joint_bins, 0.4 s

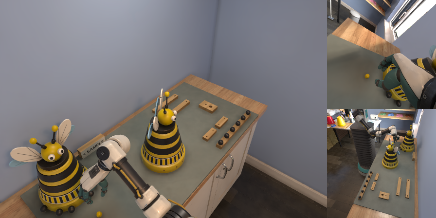R joints 38 8 81 46 -102 -58, 559 -170 123, 2 6 -100, 32 94 6, 32, tips 15 23 125, 24 70 125, 6 70 125, -10 40 66, -22 39 60. Torso joints 441. Base. Camera 55 41 928, 50 -59 -63, -77 -64 -1

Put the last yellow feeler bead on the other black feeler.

122 119 111 113 139 108 85 128 128 128 128 128 128 128 128 128 128 128 128 128 128 128 128 128 128 128
